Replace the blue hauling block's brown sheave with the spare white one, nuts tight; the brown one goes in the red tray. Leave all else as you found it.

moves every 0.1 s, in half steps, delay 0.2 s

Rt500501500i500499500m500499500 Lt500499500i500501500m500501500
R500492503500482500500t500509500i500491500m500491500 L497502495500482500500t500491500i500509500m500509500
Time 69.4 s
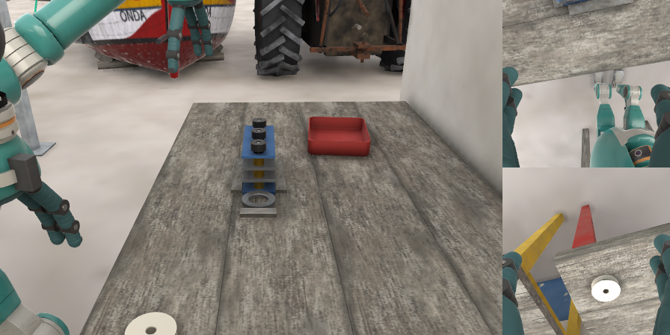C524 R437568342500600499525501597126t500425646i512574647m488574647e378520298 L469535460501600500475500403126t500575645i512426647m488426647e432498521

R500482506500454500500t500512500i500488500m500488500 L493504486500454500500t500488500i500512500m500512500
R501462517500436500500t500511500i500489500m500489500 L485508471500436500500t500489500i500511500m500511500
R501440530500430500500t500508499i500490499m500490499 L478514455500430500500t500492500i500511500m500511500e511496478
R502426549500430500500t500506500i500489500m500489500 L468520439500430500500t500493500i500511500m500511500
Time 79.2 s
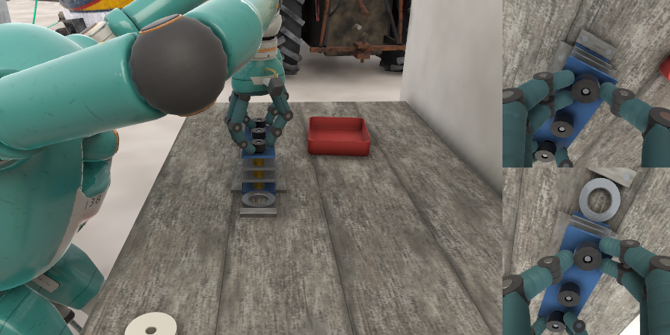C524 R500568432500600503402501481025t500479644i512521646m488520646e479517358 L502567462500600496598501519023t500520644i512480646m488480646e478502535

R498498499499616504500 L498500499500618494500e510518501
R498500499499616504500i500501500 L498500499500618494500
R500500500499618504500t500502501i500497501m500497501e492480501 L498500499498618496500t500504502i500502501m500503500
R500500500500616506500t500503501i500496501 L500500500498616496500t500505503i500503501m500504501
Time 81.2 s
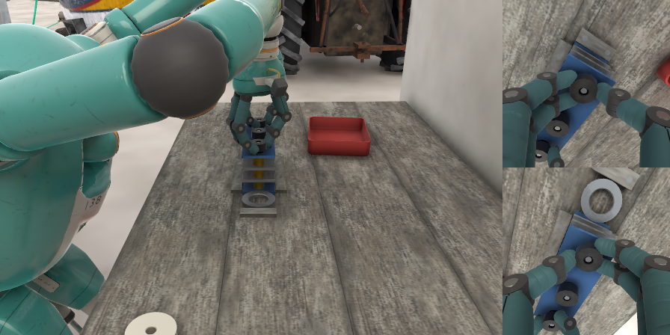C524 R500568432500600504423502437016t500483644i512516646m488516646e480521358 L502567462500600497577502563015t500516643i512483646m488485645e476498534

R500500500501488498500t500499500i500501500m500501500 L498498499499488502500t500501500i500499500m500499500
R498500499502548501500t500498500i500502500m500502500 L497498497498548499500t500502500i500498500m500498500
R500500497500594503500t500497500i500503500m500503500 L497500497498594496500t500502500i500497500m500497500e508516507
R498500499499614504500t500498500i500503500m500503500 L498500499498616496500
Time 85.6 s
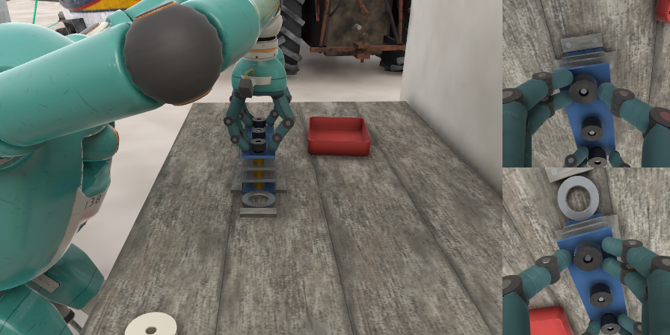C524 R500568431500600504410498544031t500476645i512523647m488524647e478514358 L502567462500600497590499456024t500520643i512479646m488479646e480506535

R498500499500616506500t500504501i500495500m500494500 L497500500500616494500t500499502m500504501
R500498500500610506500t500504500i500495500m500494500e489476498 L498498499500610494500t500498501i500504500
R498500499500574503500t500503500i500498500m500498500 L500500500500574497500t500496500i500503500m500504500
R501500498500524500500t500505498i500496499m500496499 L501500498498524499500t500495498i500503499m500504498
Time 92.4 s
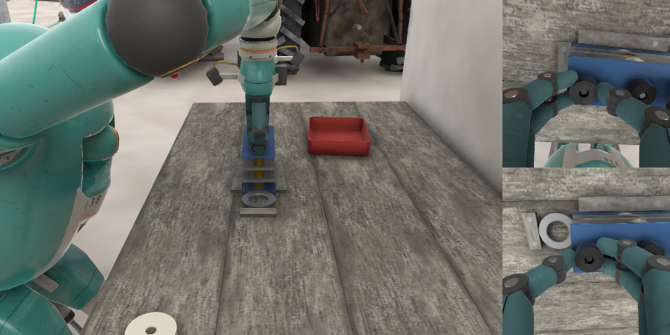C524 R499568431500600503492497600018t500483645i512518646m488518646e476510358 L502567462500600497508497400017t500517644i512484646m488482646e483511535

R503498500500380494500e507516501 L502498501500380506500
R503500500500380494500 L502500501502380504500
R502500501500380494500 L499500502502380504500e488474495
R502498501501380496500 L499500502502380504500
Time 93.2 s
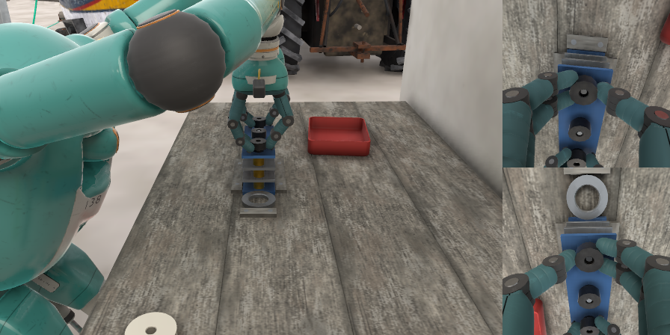C524 R500568432500600504403501476018t500483645i512517646m488519646e480519358 L502566463500600496597501524017t500517644i512484646m488482646e478501535

R498500499501388496500t500511496i500492498m500490497 L497500497502390504500t500490496i500508497m500509497e487474491
R498500499501432496500t500504499i500497499m500497499 L498500499500432503500t500497499i500503499m500503499
R501498498501488498500t500499500i500501500m500501500 L500500497499488502500t500501500i500499500m500499500
R501500498500548503500t500499499i500503500m500503500e494486495 L503500497498548499500t500502500i500498500m500498500
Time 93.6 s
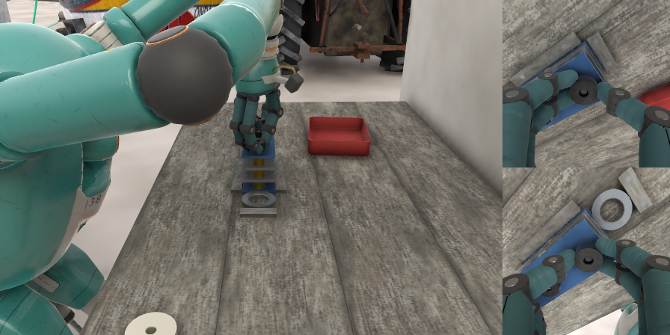C524 R500568432500600503451503413019t500482645i512517646m488518646e481522359 L502566463501600497549502587017t500518645i512484646m488482646e475497534

R500500497500592503500t500498499i500504500m500504500 L503500497500594497500t500502500i500496500m500496500
R500500497499614504500t500497500i500504500m500503500 L503500497498614496500t500503500i500496500m500495500e513522503
R500500497499618504500t500497500 L501500498498616496500
R501500498500616506500i500501500e491478498 L500500500500616494500m500498500
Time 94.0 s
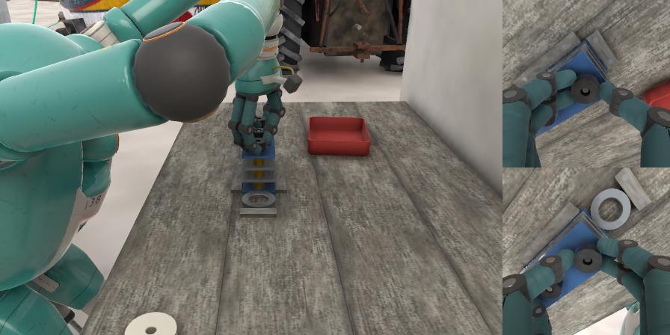C524 R500567431500600503413502450026t500479645i512521646m488522646e479519358 L502566462500600496587502550025t500522645i512480646m488479646e477500534

R500500500500616506500t500498500i500501500 L500500500500618494500i500498500
R498498499499616504500 L500500500498618496500t500501500i500498500e509518502
R498500499499618504500i500501500 L500500497498616496500i500498500
R498500499500618506500t500499500e491480498 L500500497500616494500t500501500
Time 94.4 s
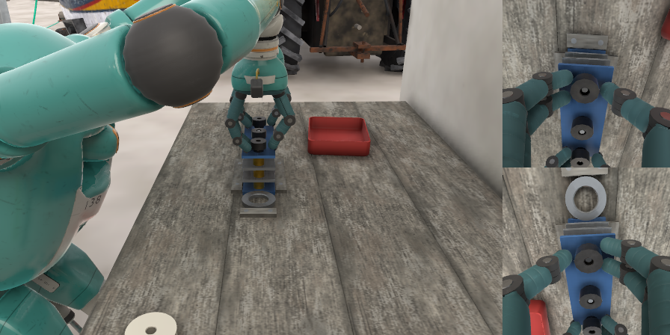C524 R500567431500600503406499534029t500476645i512522646m488523647e478515358 L502566462500600496594499466028t500523645i512478647m488477647e480505535

R500500500500616506500t500504500i500497500m500496500 L498500499500618494500t500497500i500504500m500504500
R500500500499616504500m500495500 L498500499498618496500i500505500m500505500
R500500500499608504500t500505500i500496500e490480502 L500500500498608496500t500496500i500505500m500505500e507516501
R498500499500574503500t500505500i500496500m500495500 L500500500500572497500t500496501i500501500m500505500
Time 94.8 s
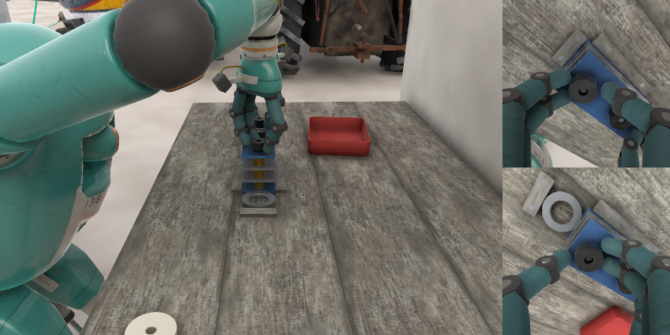C524 R500567431500600504455497589027t500478645i512521646m488521647e476511358 L502566461500600496545497411027t500522645i512479647m488479647e482510536

R500500497500524500500m500499500 L498500499501524498500t500496501i500499500m500500499
R501500498500460497500t500503499i500499500m500498499 L503500497502460501500t500498499i500503499m500503499
R501500498500408497500t500508497i500494498m500493497e507516498 L504500498500408503500t500494497i500508498m500507498
R503500500501384496500t500513494i500489496m500488495 L503498500499384504500t500493496m500509497
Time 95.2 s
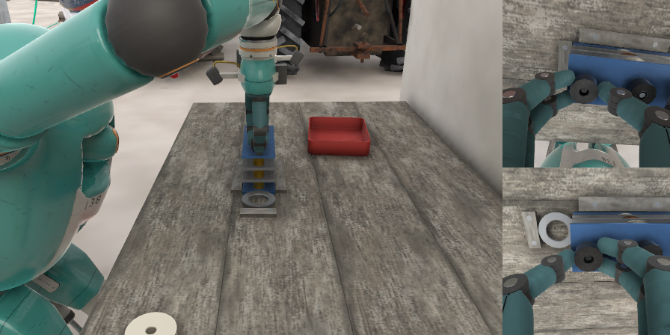C524 R499567431500600503492497600020t500482646i512519647m488519647e476510358 L502566461500600497509497400021t500518646i512480647m488480647e482510535

R502498501501380496500t500511495i500490496m500489496e508520499 L500498500500380506500t500492497i500508498m500510497
R500498500500380494500t500512495i500489496m500489496 L500498500500380506500t500491496i500508497m500511496
R500498500500380494500m500488496e509518502 L500498500502380504500t500490496i500509497m500512496e487474497
R500498500500380494500 L500498500502380504500t500488495i500511496m500513496
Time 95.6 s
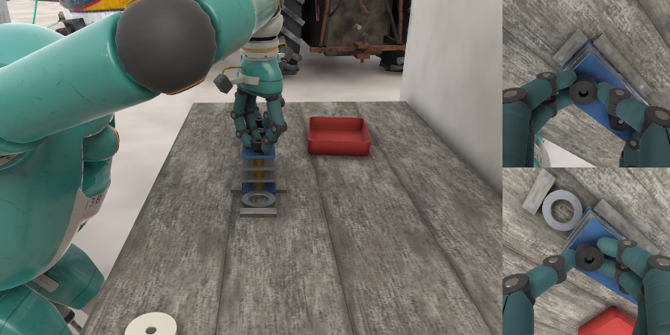C524 R500567431500600504420498560017t500483645i512518646m488518646e478514358 L502566462500600497580498440018t500517644i512483646m488482646e480507535

R500498500501380496500e507516504 L500496500502380504500t500491496i500509497m500511496
R500498500501378496500 L500498500502380504500t500489496i500510497m500511496
R500498500500380494500 L500498500502380504500t500488495i500510496m500512495
R500498500500380494500e506516502 L498498499500380506500e484472494
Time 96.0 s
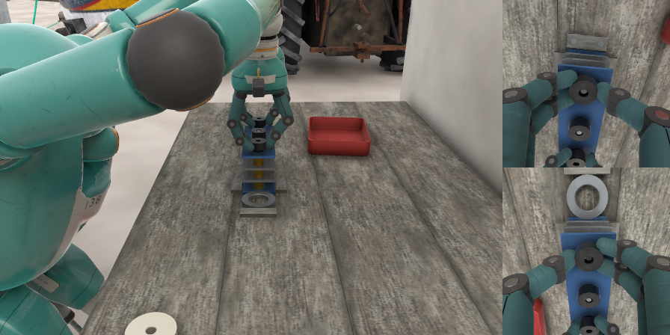C524 R500567432500600504403501476017t500483645i512518646m488517646e479519358 L502566462500600497597501524017t500517644i512483646m488482646e478501534

R500498500501388496500t500510496i500493498m500492498 L498498499499388504500t500491497i500508497m500509497
R500500500501434496500t500503498i500498499m500497499 L500498500500432503500t500497499i500502499m500503499
R501500498501488498500t500499500i500501500m500501500 L501500498500488500500t500501500i500499500m500499500
R503500497500548503500t500498500i500502500m500502500e494486495 L501500498500548497500t500502500i500498500m500498500
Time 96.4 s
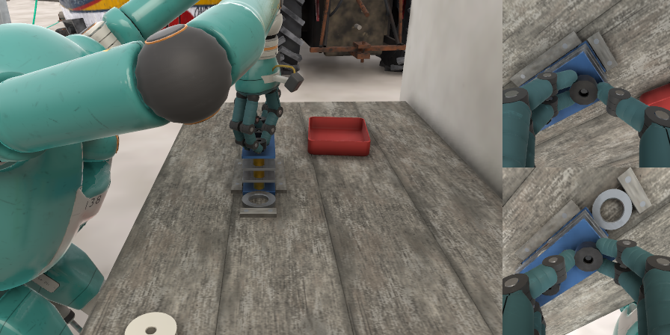C524 R500567432500600503451503413018t500483645i512518646m488517646e481522359 L502566462500600496549503587017t500517644i512483646m488483646e475497534

R503502497500594503500t500497500i500503500m500504500 L503500497500594497500t500503500i500497500m500496500
R501502498499614504500t500497500i500504500 L501500498500614497500t500503500i500496500m500496500
R498500499500618506500m500502500e494482498 L500502497498618496500e512522505
R498498499500618506500t500498500i500501500m500502500 L500500500498618496500m500498500
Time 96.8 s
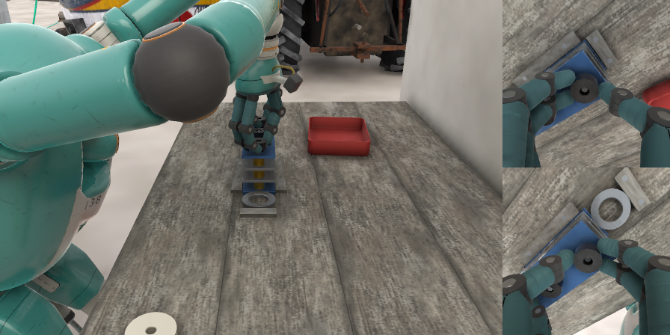C524 R500568431500600504419502441024t500479645i512520646m488520646e480520358 L502566462500600497581502559024t500521645i512480646m488480646e478501534

R500500500499616504500 L498500499498616496500t500501500i500498500
R500500500499616504500t500498500i500501500e492476501 L500500500498616496500t500502500
R500500500499616504500i500501501m500501500 L500500500500616494500t500502501
R498498499499616504500 L498500499500618494500e507516501
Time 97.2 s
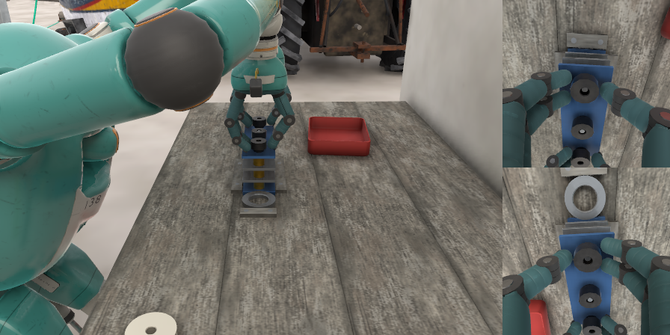C524 R500568431500600503403499523028t500477645i512522646m488522646e478515358 L502566462500600496597499477028t500523645i512477646m488477646e480506535

R498500499500616506500t500504500i500497500m500497500 L498502499498618496500t500497500i500504500m500504500
R498500499502618504500i500496500m500496500e490478499 L498500499498616496500t500495500i500505500m500505500
R500500500500610503500t500504500i500495500 L500500500498610496500t500495500
R498500499500572503500t500504500i500496500m500496500 L498500499500572497500t500496500i500505500m500505500
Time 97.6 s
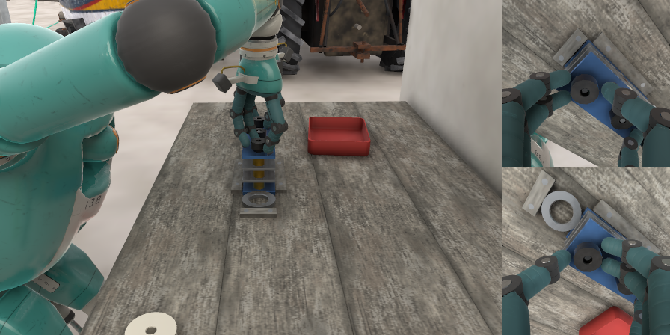C524 R500567431500600504465497594025t500479645i512521646m488521646e476511358 L502566461500600496536497407025t500522645i512479647m488480647e482510536

R500500497500524503500t500501500i500501500m500501500 L500500497501524498500t500498499i500501499m500502499
R501500498500460500500t500505498i500497499m500497499e501504498 L501498498500460500500t500493497i500505498m500505498e494486498
R503498500500408497500t500510496i500492497m500493498 L503498500500408503500t500490496i500508497m500508497
R503498500500384494500t500513495i500489496m500490497e508520499 L503496500500384506500m500509497
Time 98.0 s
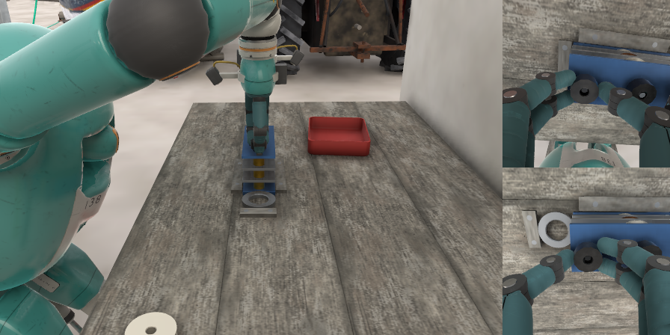C524 R499567431500600504492496600022t500481645i512520647m488519646e476510358 L502566461500600497509497400021t500519645i512481646m488481647e482510535

R502496501500382494500t500510496i500491497m500492497 L503496500500380506500t500491497m500509497
R502496501501380496500t500507497i500493498m500493498e507516501 L502496501502380504500t500491497i500508498m500510497e489474498
R502496501501378496500t500508497 L502496501502380504500t500489496i500509497m500511496
R500496500501380493500t500510496i500491497m500492497 L500496500502380504500t500488495i500511496m500512496
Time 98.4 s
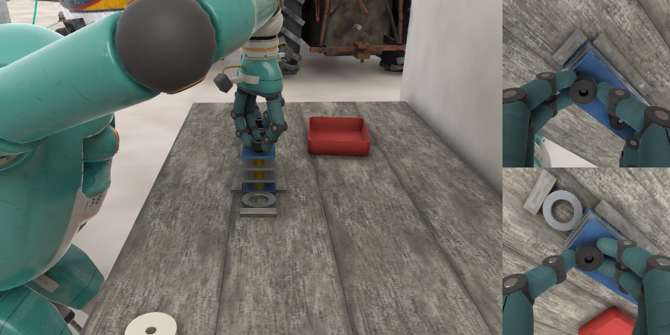C524 R500567431500600503414498551018t500483644i512518646m488518646e478514358 L502566462500600497586499449018t500517644i512483646m488482646e480506535

R500498500500382494500t500511495i500490496m500490496e507518501 L499498502502380504500t500487495i500512496m500513496e487476497
R500498500501380496500t500512495 L499498502502380504500
R500498500501380496500e506516502 L499496502500380506500m500512496
R500498500500380494500 L499498502500380506500
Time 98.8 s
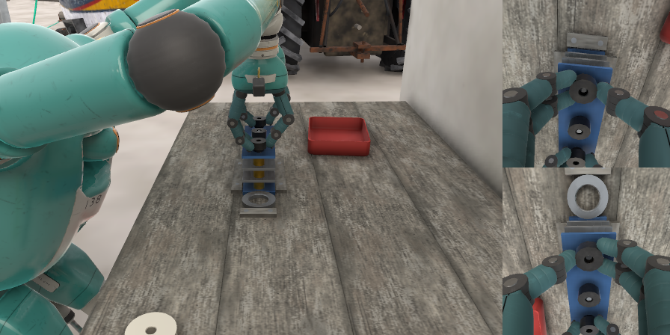C524 R500567432500600503403501476017t500483644i512518646m488517646e479519358 L502566462500600497597501524017t500517644i512483646m488483646e478501534

R500498500500388494500i500491497e506512502 L499498502502388504500e485472493
R500496500500430497500 L500496500500430503500
R500494500501474498500 L500494500502474501500
R500496500 L500496500t500489496i500509497m500510497
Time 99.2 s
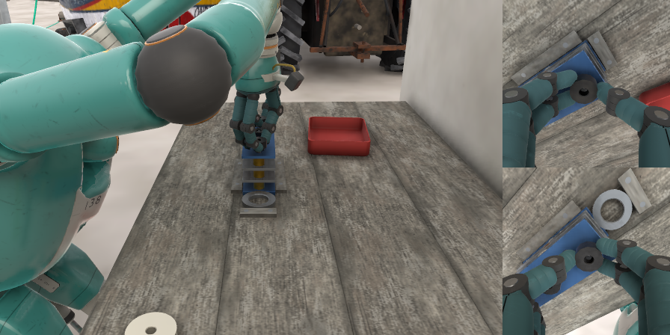C524 R500566432500600503454503411017t500483644i512517646m488517646e480521359 L502565462500600496546503589017t500517645i512483646m488483646e475496533

R501496498500500500500t500509496i500493498m500492497 L500498500500500500500t500492497i500507497m500508497
Rt500507497i500494498m500494498
Rt500508497m500493498 L500500500
R500498500t500511496i500492498m500491497 L500498500i500507498
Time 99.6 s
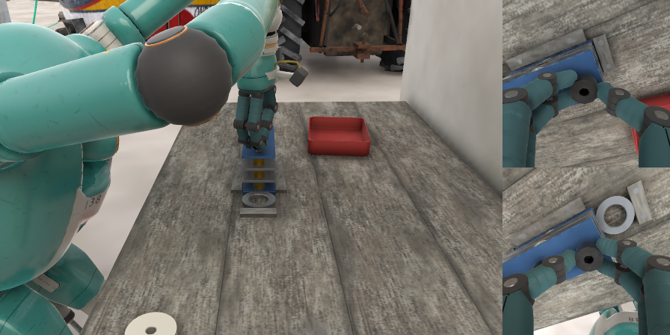C524 R500566432500600504456503410018t500483644i512518646m488517646e480521359 L502564462500600496544503590017t500518645i512483646m488483646e475496533

R500486500t500512495i500491497m500490496 L500486500
R504474498 L504474498
R529472491t500511496m500491497 L529472491
R560476483500504500500t500508497i500493498m500493498 L561476481500506500500
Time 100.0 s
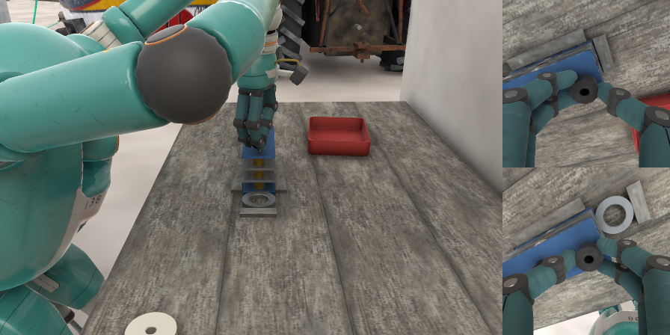C524 R500564432500600504456503410017t500483644i512518646m488517646e480520359 L502563462500600496544503590017t500518645i512483646m488483646e475495533

R590486475499532502500 L592488473501532498500t500490496
R605502469497560503500t500510497i500492498m500491498e506498518 L607502468501560498500t500489496i500509497m500509497
R600532473497574503500t500512496i500490497m500490497e509504521 L600532470501574498500t500487495i500510496m500511496
R579560478497576500500t500513495i500489496m500489496 L581560477501576496500
